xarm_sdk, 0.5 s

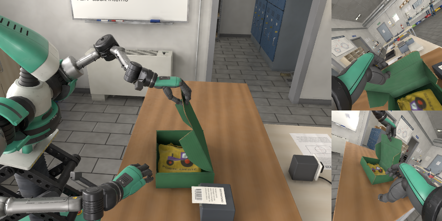R 539 -292 964, 7 55 -83, 54 68 50, 69, tips 15 5 124, 21 89 126, 4 89 125, -12 90 122, -28 90 109. L 682 -8 1112, 50 1 -86, -86 -11 -50, 0, tips 16 -44 121, 20 -58 124, 4 -59 124, -12 -60 122, -28 -60 109. Base. Camera 697 -926 1597, -8 87 -49, 100 9 1
right.set_servo_cartesian([538.9, -291.9, 964.1, 149.0, -14.5, 149.8])
right.set_gripper_position(613)
right.move_thumb(14.6, 4.8, 124.5)
right.move_index(21.5, 89.2, 125.7)
right.move_middle(4.1, 89.0, 125.1)
right.move_ring(-12.4, 89.7, 122.0)
right.move_little(-27.6, 89.9, 109.0)
left.set_servo_cartesian([681.8, -8.1, 1111.9, -149.9, -2.8, -84.2])
left.set_gripper_position(0)
left.move_thumb(16.4, -44.5, 121.1)
left.move_index(20.4, -57.9, 124.1)
left.move_middle(3.9, -59.0, 124.3)
left.move_ring(-12.3, -59.5, 121.6)
left.move_little(-27.9, -59.7, 109.4)
base.move(0.0, 0.0, 0.0)

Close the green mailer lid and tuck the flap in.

right.set_servo_cartesian([538.6, -292.0, 964.1, 149.0, -14.5, 149.8])
right.set_gripper_position(617)
right.move_thumb(14.6, 5.4, 124.4)
right.move_index(21.4, 89.4, 125.7)
right.move_middle(4.1, 89.1, 125.1)
right.move_ring(-12.5, 89.4, 122.0)
right.move_little(-27.8, 90.9, 108.9)
left.set_servo_cartesian([653.0, -8.1, 1113.1, -149.8, -2.7, -86.0])
left.set_gripper_position(2)
left.move_thumb(17.2, -51.4, 118.0)
left.move_index(20.2, -52.7, 122.4)
left.move_middle(4.1, -57.2, 123.4)
left.move_ring(-12.3, -58.3, 121.0)
left.move_little(-27.8, -59.0, 109.3)
base.move(-0.1, 0.0, 0.0)
